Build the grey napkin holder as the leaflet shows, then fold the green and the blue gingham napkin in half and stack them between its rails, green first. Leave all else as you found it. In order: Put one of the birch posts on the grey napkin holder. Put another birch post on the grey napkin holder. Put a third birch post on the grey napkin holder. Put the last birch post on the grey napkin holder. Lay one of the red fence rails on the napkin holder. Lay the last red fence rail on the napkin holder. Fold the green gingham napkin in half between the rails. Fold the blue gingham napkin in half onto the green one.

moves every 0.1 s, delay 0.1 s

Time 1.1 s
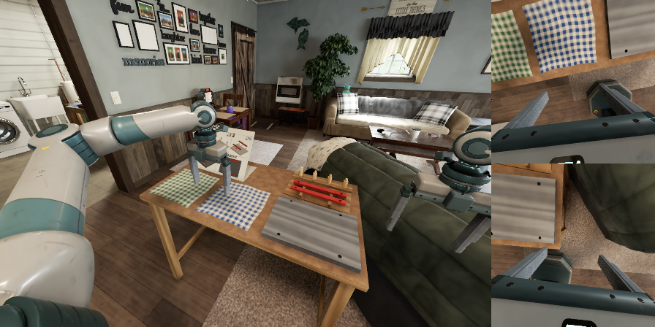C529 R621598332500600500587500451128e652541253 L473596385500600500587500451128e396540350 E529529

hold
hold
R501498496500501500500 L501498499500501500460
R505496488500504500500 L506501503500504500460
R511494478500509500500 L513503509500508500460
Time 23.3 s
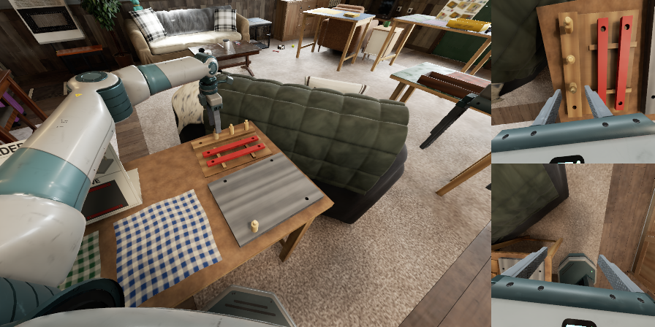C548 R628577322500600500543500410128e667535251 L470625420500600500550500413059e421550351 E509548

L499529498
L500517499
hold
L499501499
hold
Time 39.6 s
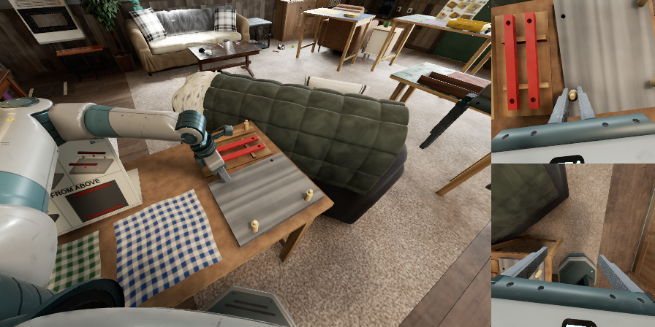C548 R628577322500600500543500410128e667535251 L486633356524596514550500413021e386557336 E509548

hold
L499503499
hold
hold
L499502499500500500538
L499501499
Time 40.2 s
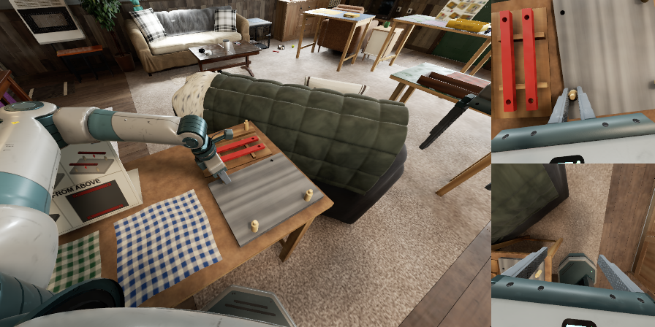C548 R628577322500600500543500410128e667535251 L486636356524596514550500413021e386559336 E509548

hold
L500498499
hold
hold
hold
L499486499
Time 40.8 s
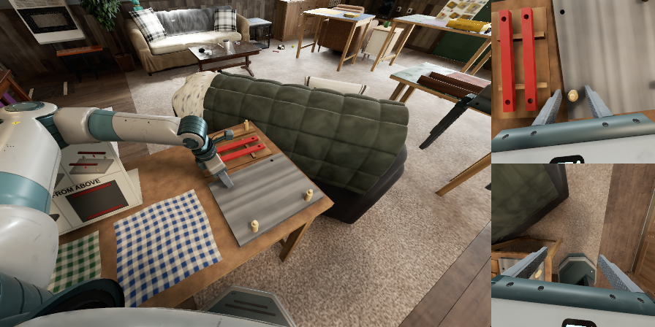C548 R628577322500600500543500410128e667535251 L486636356524596514550500413059e386559336 E509548

L499471499
L500452501
L501444505
L505451521500500499500
L510465540501500498500e513481508
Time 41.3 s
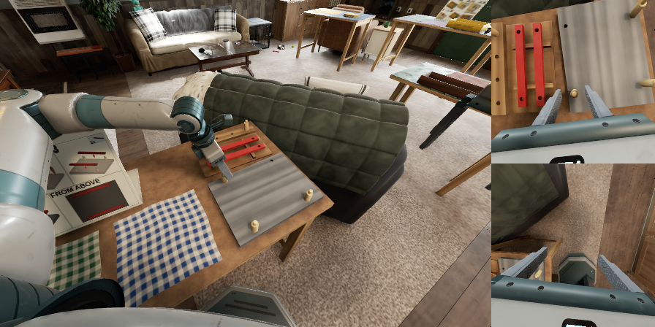C548 R628577322500600500543500410128e667535251 L487621357524596514550500413059e386552336 E509548

L514482556501500498500e518491512
L516491563502500497500e523497514
L516496565502500497500e526503515
L516498565502500497500e529505515
L516499565502500497500e532507517
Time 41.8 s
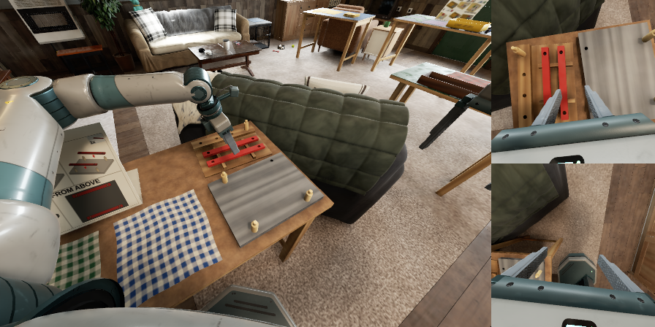C548 R628577322500600500543500410128e667535251 L493614381528595515549499413059e393548340 E509548

L516499565503500497500e533506516
L516498566503500497500e537506516
L516498566503499497500e541507516
L516498566503499497500e544507515
L516500565504499497500e550508516
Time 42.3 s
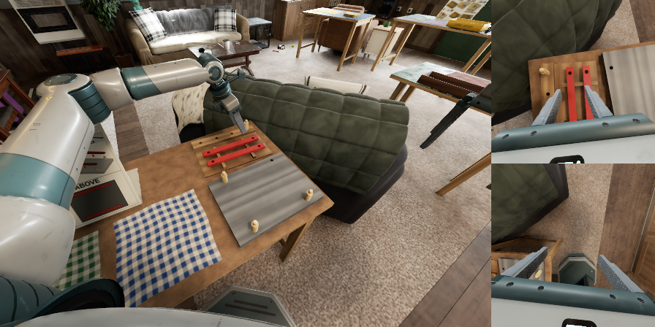C548 R628577322500600500543500410128e667535251 L500613410532593517549499413059e408549347 E509548

L516502564504500497500e554510514
L515506561e561511512
L512512550502499498500e557511509
L508514536502499499500
L503512520
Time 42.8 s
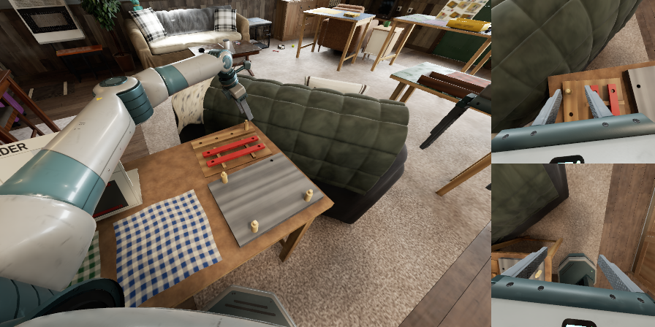C548 R628577322500600500543500410128e667535250 L507616435536592518549498413059e431553353 E509548

hold
hold
hold
hold
hold
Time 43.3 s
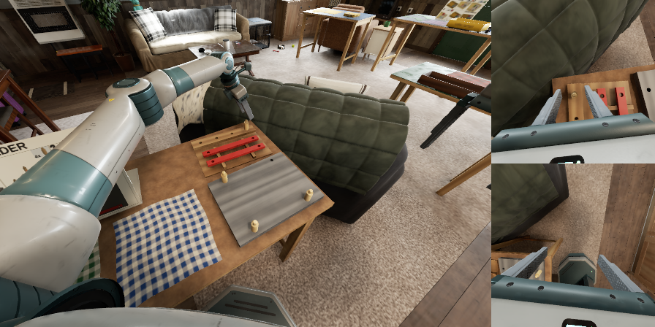C548 R628577322500600500543500410128e667535251 L508618439535591520550500413059e437554353 E509548

hold
hold
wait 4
L499511498
L499523498
L499535498
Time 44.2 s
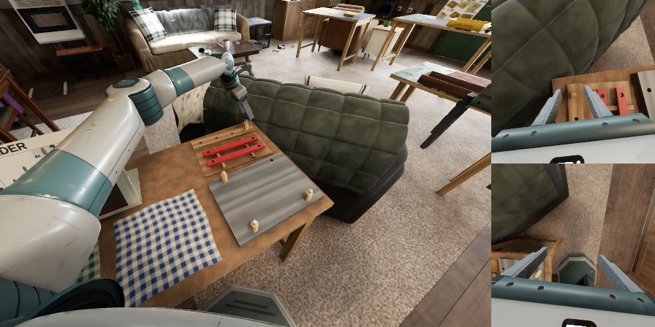C548 R628577322500600500543500410128e667535251 L508618439535591520550500413059e437554353 E509548

L499537499
L499535498
L499528499
L498517498
L499507499
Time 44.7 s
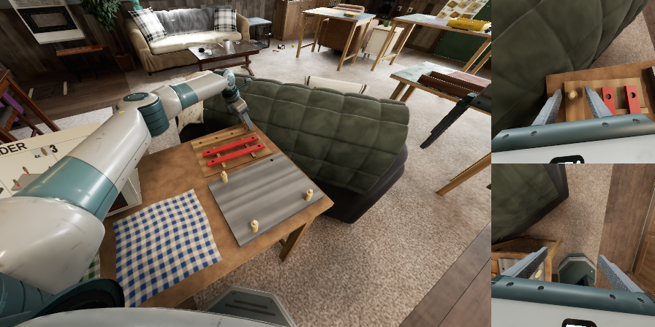C548 R628577322500600500543500410128e667535251 L508633438535591520550500413059e439563352 E509548

hold
hold
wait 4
L498498498
hold
hold
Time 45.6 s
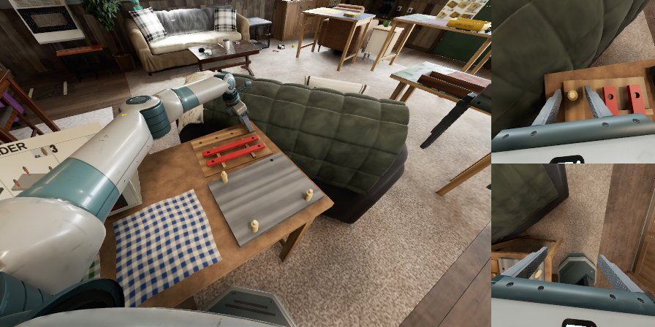C548 R628577322500600500543500410128e667535251 L508635438535591520550500413059e439564352 E509548

hold
L499499498500500500460
L499499498500500500460
L499499498500500500460
L499499499500500500479
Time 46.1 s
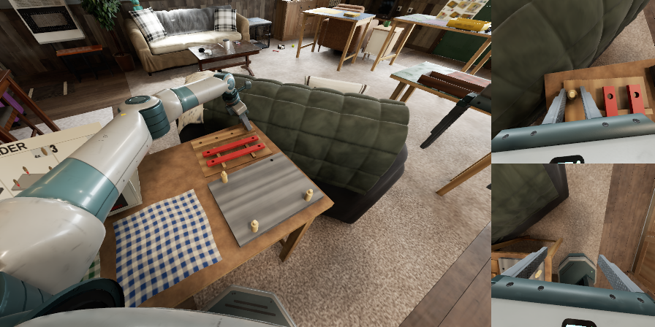C548 R628577322500600500543500410128e667535251 L508635438535591520550500413021e439564352 E509548

hold
hold
hold
hold
L499486498
L499472498
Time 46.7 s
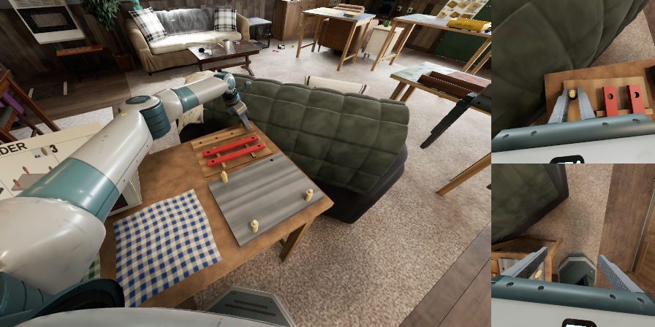C548 R628577322500600500543500410128e667535251 L508635438535591520550500413021e439564352 E509548

L499454498e498476503
L500445495e497469503
L507444483e489470501
L514453468e481473499
L521470452
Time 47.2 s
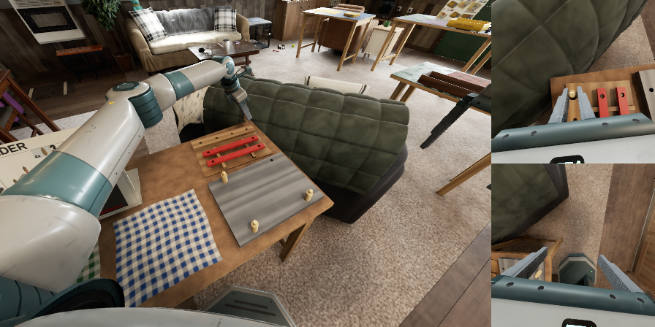C548 R628577322500600500543500410128e667535250 L508619437535591520550500413021e435555353 E509548

L525486442
L528495437
L529499435
L530499435e494496499
L530499435e500493500
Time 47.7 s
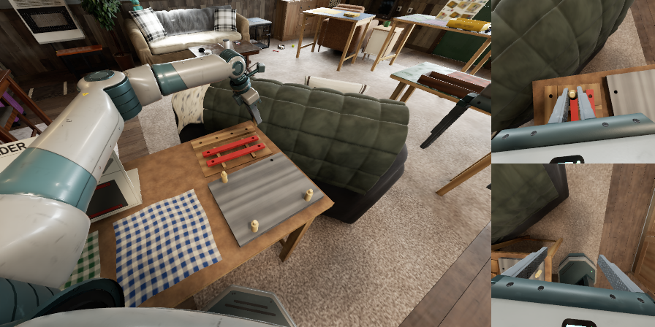C548 R628577322500600500543500410128e667535251 L519611414535591521550501413021e425549352 E509548

L530499436
L528502438
L523507449
L516511462
L509510479
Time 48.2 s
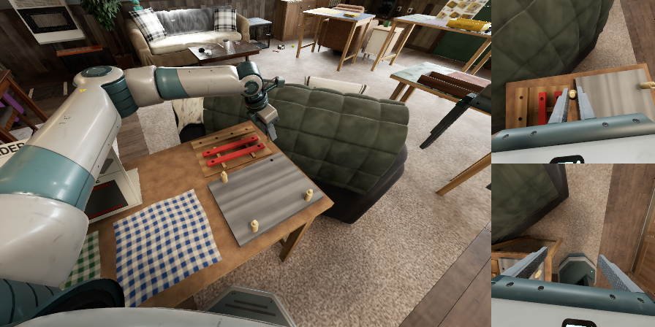C548 R628577322500600500543500410128e667535251 L531611388535591521550501413021e425547352 E509548

L503505490
hold
hold
L499499499
hold
hold
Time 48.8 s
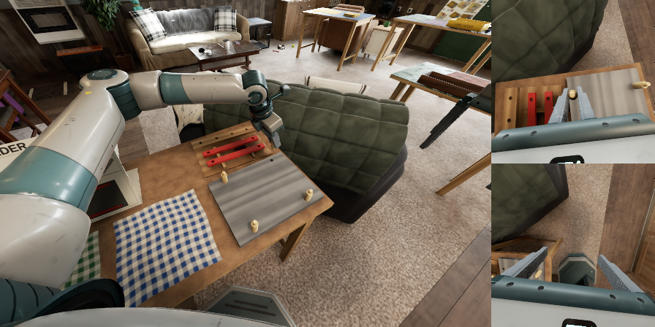C548 R628577322500600500543500410128e667535251 L534614383535591520550500413021e427549352 E509548

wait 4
L499509500
L500520500
L500532500e503519500
L500535501e504519500
L500532500
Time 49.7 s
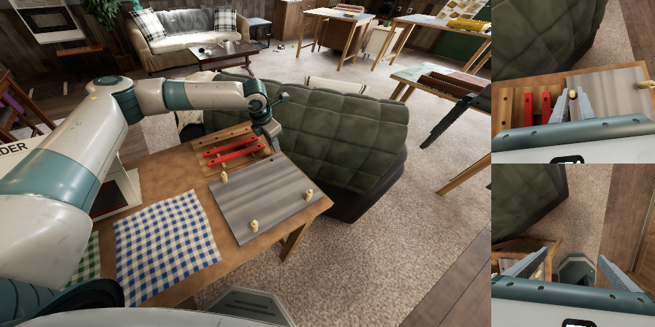C548 R628577322500600500543500410128e667535251 L534622383535592520550500413021e427552352 E509548

L499527499
L499520499
L498517499
L499514499
L499513499
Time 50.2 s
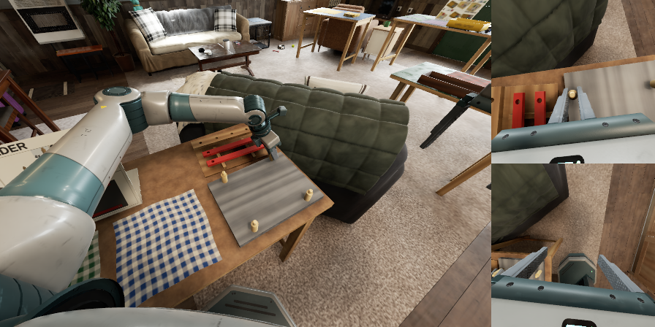C548 R628577322500600500543500410128e667535251 L534632383535591520550500413021e428558352 E509548

L499509499
hold
hold
hold
L499501499500500500538
L499500499
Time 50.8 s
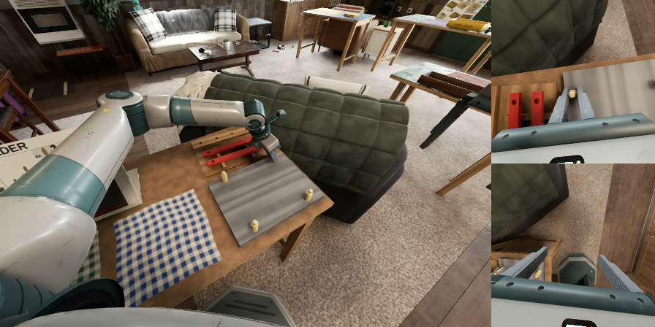C548 R628577322500600500543500410128e667535251 L534635383535591520550500413021e428561352 E509548

hold
hold
hold
hold
hold
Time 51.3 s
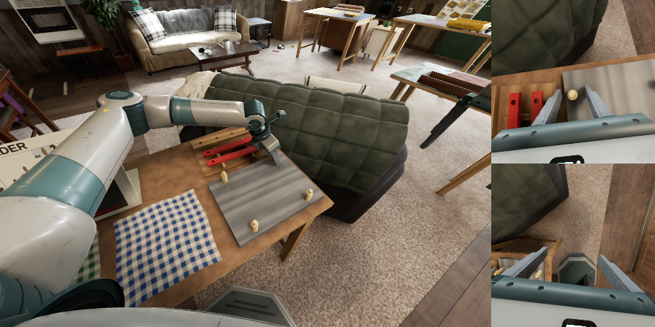C548 R628577322500600500543500410128e667535251 L534635383535591520550500413059e428561352 E509548

L499484500
L498469500
L496449500500500500500e498468502
L491442499499500502500e495463501
L473447502497501506500
L452462504494502511500
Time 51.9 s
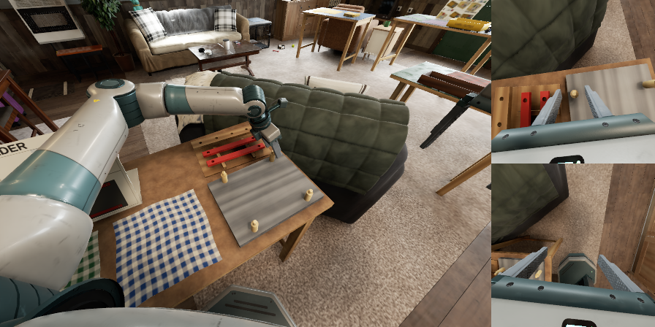C548 R628577322500600500543500410128e667535251 L533621383535592520550500413059e426552352 E509548

L434477507491503515500
L427485508490504517500
L426488508490504518500e485480495
L428489507491503518500
L438491506492503516500
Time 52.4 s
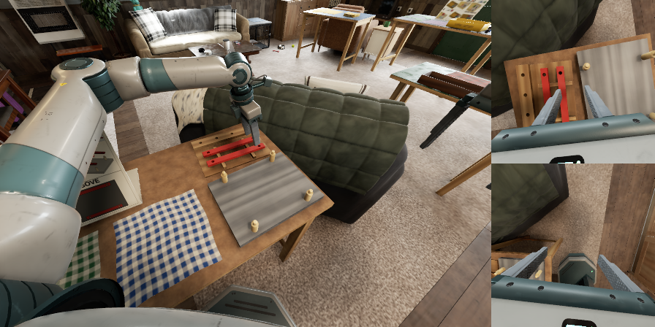C548 R628577322500600500543500410128e667535251 L509610387517598509546500411059e418542350 E509548

L451493504494502512500
L470496502496501507500
L485498501498500504500
hold
hold
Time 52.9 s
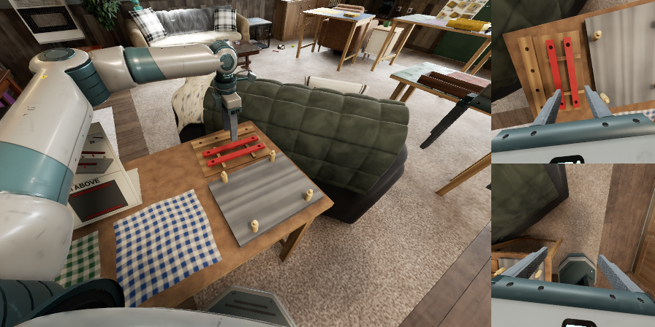C548 R628577322500600500543500410128e667535251 L490607389501600500544500410059e414537348 E509548

hold
hold
hold
hold
L499500500
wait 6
L498512498500500500487
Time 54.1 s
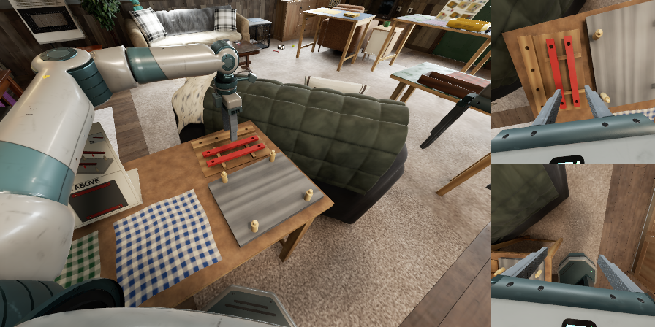C548 R628577322500600500543500410128e667535251 L490608389500600500544500410059e415537349 E509548

L496527497500501500500
L494545495e497524501
L494553495e498527501
L495555495e499528501
L496551496e502527501
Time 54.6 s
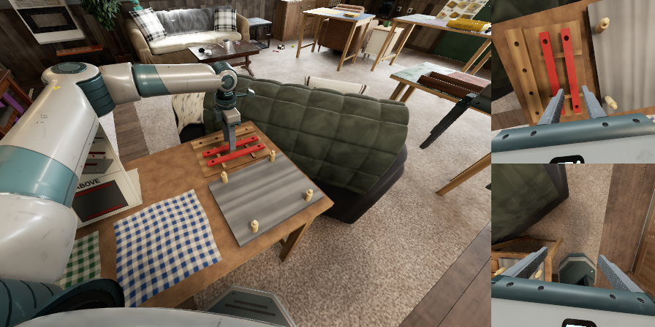C548 R628577322500600500543500410128e667535251 L489623388500600500543500410046e413544349 E509548

L498541498
L498532499
L499519499
L499508499
hold
